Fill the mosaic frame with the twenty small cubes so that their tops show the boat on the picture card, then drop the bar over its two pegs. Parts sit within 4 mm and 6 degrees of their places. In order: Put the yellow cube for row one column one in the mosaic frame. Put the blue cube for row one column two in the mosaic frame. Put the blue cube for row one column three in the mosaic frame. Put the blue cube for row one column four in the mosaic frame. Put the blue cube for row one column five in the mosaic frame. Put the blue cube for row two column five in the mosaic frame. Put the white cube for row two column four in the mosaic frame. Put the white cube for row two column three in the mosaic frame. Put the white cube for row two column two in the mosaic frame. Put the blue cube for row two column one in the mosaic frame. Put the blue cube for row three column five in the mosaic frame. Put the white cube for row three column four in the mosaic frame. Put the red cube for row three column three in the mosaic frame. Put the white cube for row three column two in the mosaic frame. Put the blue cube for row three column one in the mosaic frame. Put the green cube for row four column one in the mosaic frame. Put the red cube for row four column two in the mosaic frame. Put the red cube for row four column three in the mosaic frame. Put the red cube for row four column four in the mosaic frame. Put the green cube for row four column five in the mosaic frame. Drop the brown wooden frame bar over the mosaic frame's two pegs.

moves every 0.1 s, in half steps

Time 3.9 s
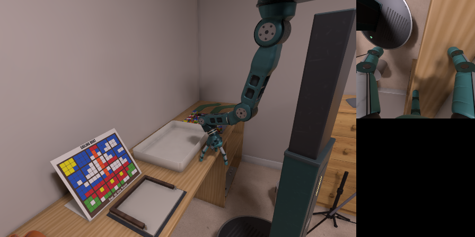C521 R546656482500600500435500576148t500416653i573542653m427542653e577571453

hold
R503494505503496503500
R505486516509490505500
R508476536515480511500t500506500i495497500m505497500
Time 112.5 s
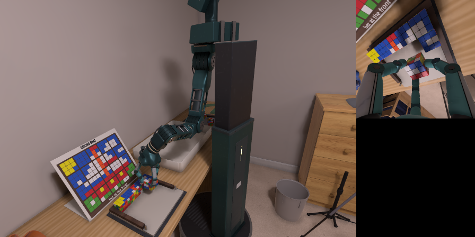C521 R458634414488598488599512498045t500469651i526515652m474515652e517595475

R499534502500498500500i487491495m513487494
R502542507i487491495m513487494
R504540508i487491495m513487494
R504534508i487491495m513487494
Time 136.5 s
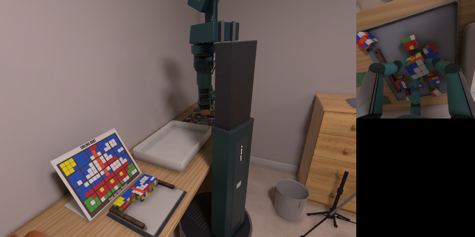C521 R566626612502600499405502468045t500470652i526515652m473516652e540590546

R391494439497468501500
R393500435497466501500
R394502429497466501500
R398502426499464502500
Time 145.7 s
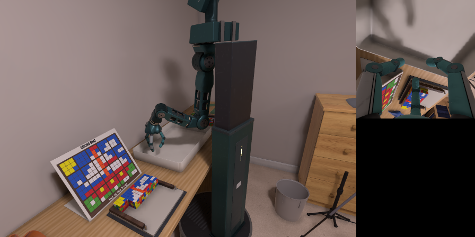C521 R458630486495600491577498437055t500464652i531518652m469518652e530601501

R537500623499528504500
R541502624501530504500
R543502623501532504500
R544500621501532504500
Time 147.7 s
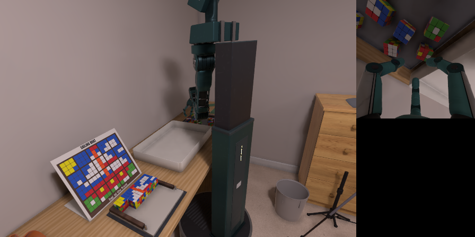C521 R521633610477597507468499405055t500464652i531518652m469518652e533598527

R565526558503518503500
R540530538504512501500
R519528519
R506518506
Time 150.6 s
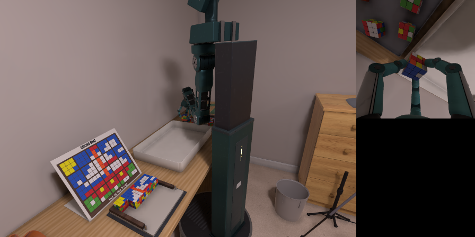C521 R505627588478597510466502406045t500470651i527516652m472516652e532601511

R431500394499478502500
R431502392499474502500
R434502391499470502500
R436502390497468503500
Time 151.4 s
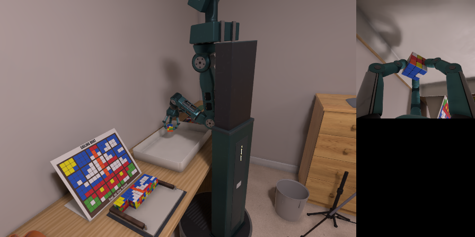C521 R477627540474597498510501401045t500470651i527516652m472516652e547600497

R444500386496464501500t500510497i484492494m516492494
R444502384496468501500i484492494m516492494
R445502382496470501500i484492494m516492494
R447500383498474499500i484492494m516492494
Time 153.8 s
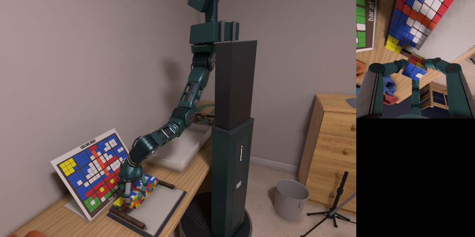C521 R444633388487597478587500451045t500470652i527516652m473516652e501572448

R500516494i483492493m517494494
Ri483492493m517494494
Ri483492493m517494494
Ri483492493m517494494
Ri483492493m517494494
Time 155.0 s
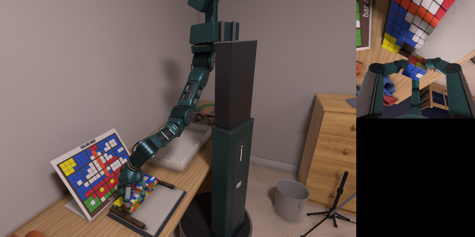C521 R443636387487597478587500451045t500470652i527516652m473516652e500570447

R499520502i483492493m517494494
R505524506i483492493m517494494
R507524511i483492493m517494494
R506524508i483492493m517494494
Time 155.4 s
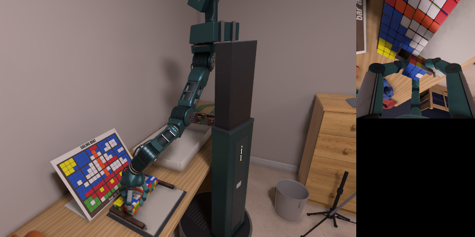C521 R444641388487597478587500451045t500470652i527516652m473516652e500571447

R501524503i483493493m517494494
R498526499i483493493m517494494
R498524499t500507498i487494495m513496496
R500516500500502500500t500502499i496498499m505499499
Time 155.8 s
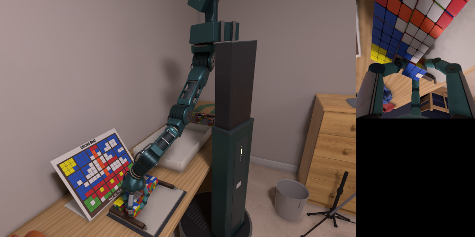C521 R444647388487597478587500451046t500470652i527516652m472516652e499568446

R500508500t500499500i501500500m499500500
Rt500499500
R500494500t500498500i501501500m499501500
R500468500t500498500i502501500m499501500
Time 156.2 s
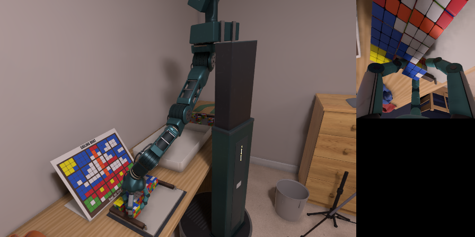C521 R444646388487597478587500450050t500468652i529517652m470517652e499567445

R503444499
R524454489
R548480473t500498500
R559496466
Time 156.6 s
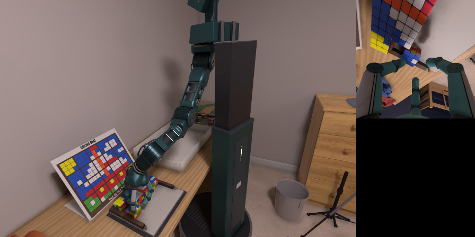C521 R449638386487597478587500450053t500466652i530518652m470518652e503572446

R557500466i501500500m499500500
R544506472t500499500
R529514482
R513530492
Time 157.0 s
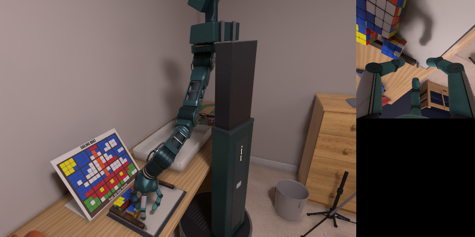C521 R459641379487597478587500450055t500464652i531518652m469518652e508570442

R503542499
R485530508
R467512519
R464502522
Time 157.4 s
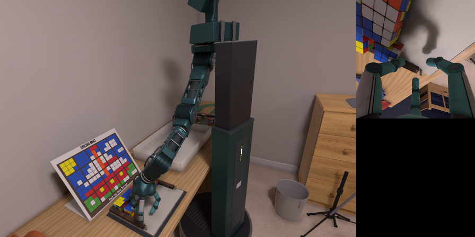C521 R456646381487597478587500450055t500464652i531518652m469518652e505566441

R471500520
R482498509
hold
hold
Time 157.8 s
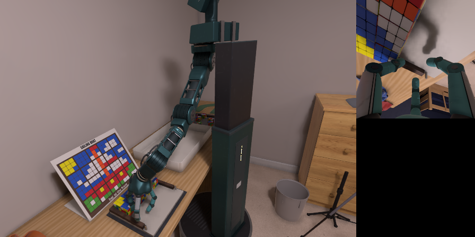C521 R451646384487597478587500450055t500465652i531518652m469518652e503567442

R500500500t500499501
hold
R500488500
R503464499
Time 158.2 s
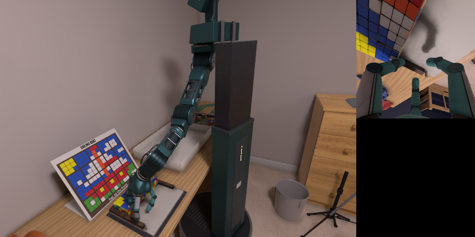C521 R451644383487597478587500450055t500464653i531518652m469518652e503568443

R501448509500502500500
R495444530503506499500
R489452562503514497500
R486462592503520497500
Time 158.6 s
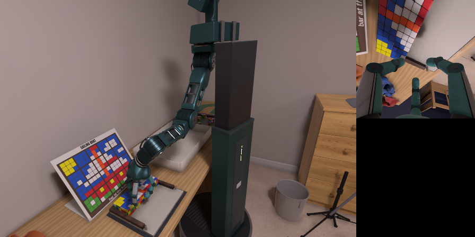C521 R450633393487597480583500444055t500464653i531518652m469518652e505576450

R487476613506526495500
R490490625506528495500
R494498626506528495500
R498500625506528495500
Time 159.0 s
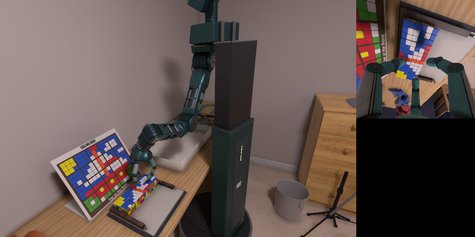C521 R448630419486598486570499429055t500464653i531518652m469518652e507587465

R503500625504526495500
R505502625503526497500
R508502626503526497500
R513500626503524499500
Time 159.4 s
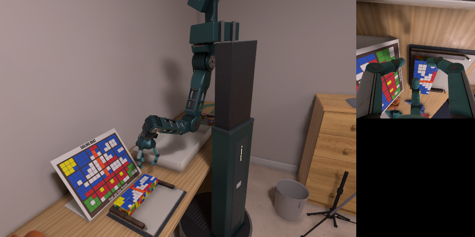C521 R450630447487599490555499416055t500464653i531518652m469518652e512595480

R515500624501522498500
R518500623501522498500
R523502620500522500500
R527502622500522500500
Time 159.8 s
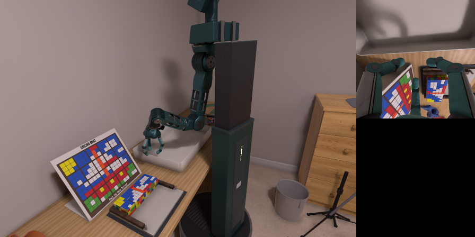C521 R455630474485598491540497409055t500464653i531518652m469518652e520599493

R531500621500524500500
R535500620502524501500
R536502618502524501500
R539500617502526501500
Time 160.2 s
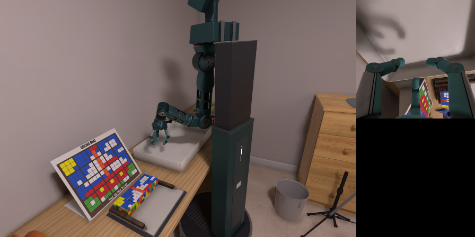C521 R462630497484598493525497403055t500464653i531518652m469518652e532601502

R542500614504530501500
R544500614504532499500
R546500615503534497500
R545502617504538495500
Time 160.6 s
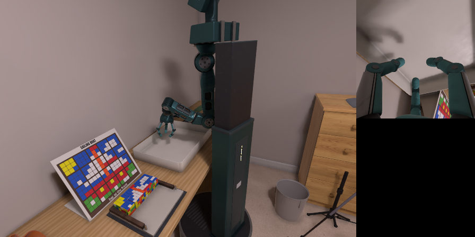C521 R473630525484599498499498400055t500464653i531518652m469518652e541601503

R546502615504540493500
R545502617503542490500
R545502617501542490500
R545500617499542489500
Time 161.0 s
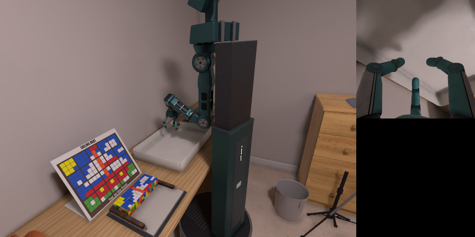C521 R483631550490600502468499405055t500464653i531518652m469518652e536601502

R549500618499540489500
R551500617499538489500
R552498615499536491500
R554498614498534493500
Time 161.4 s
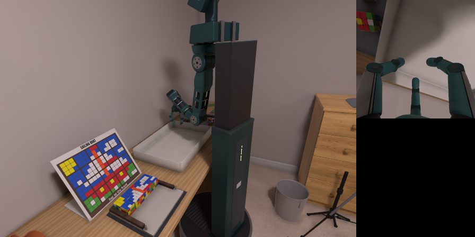C521 R495630575497600501443499418055t500464653i531518652m469518652e527600512

R559498613498532493500
R561498612498530493500
R564500610497526495500
R568500610499524497500
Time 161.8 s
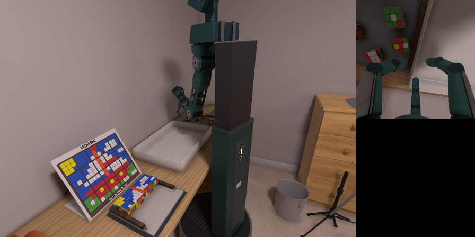C521 R510630599500600498427499432055t500464653i531518652m469518652e522596529

R571500606501522498500
R573502603503518499500
R575508601503516499500
R578514598504516499500
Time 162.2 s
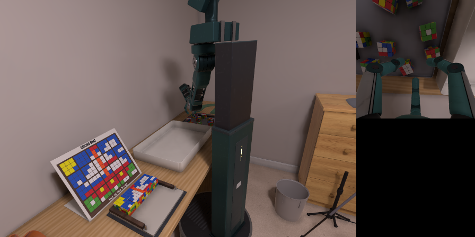C521 R526632620500600498418499443055t500464653i531518652m469518652e525589546

R577522589504514499500
R567528574504510501500
R550532554504506501500
R528536530
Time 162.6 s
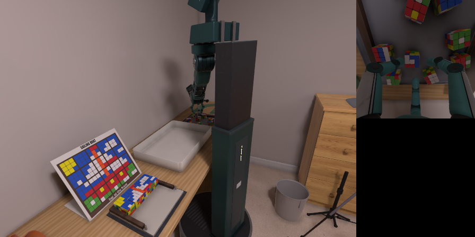C521 R540639634499600499414499449055t500464653i531518652m469518652e530581559

R510530514
R500514506503500499500
hold
R498500499
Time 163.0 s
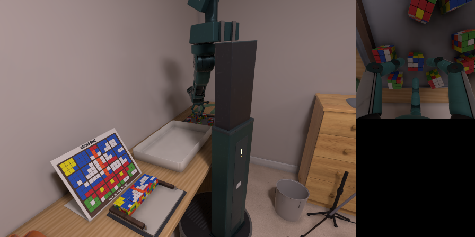C521 R540641635500600500414500449055t500464653i531518652m469518652e531579560

hold
hold
R500512500
R500526500500502500500
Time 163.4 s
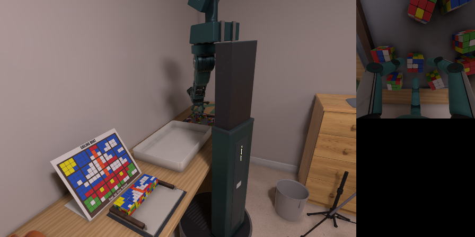C521 R540643635500600500414500449055t500464653i531518652m469518652e531580560

R502530501
R500526500t500504499i498499500m502499500
R500518500t500506499i497498500m504498500
R500510500t500505500
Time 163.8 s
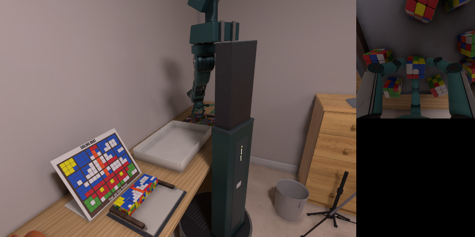C521 R541648635500600500414500450049t500468652i529517652m471517652e531579561

Rt500504500i497498500m504498500
Rt500501500
Rt500506498i491495497m508495497
Rt500511496i485491494m514492494
R500496500t500513495i484491493m516491493
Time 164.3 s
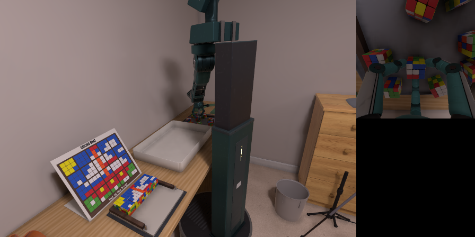C521 R541649635500600500414500450045t500470652i528516652m474515652e531579561

R498476499i485491494m514492494
R494454494500498500500
R474440477498488499500
R453434458498478499500
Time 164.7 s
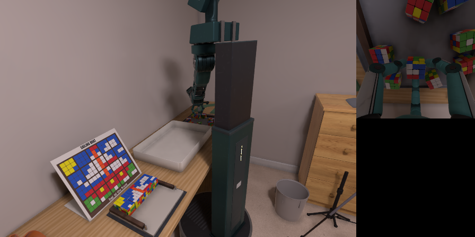C521 R538640633500600500415500447044t500470652i527516651m474515651e530582558

R432434437498470499500
R418438420499462497500
R417454411498458499500
R421470406496456499500
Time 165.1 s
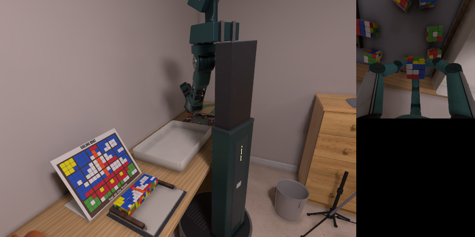C521 R522627617501600500432501426044t500470652i527516651m474515651e525591543

R424486401496456499500
R427496399498456499500
R430500396498454499500
R434502395497454501500
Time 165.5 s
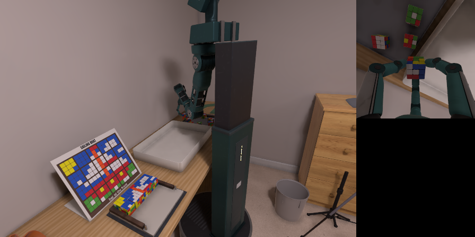C521 R506625595503600500461501408044t500470652i527516651m474515651e524597526

R439502393499454502500
R442502392499452502500
R444502390499452502500
R447502389497452501500
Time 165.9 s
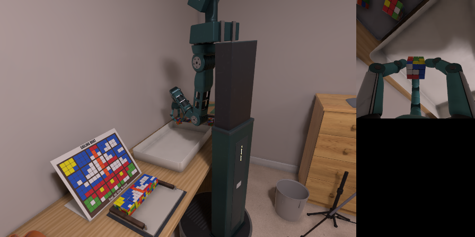C521 R493625571502600501495501400044t500470652i527516651m474515651e529601510

R452502386497450501500
R454502385499450504500
R457502384499448504500i486490494m513492495
R460502382497446503500i486490494
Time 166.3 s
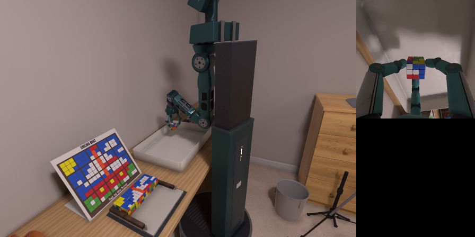C521 R484625550501600502528502404044t500470652i527516651m474515651e539601501

R462502381496446501500i486490494
R464502382496448501500i486490494
R466502382496446501500i486490494
R468500381496446501500i486490494
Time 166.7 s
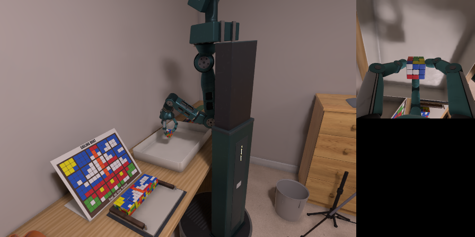C521 R476625521500600501567500426044t500470652i527516651m474515651e544601502

R471500378496448501500i486490494
R471502378496448501500i486490494
R474502376496448499500i486490494
R478502376496450499500i486490494
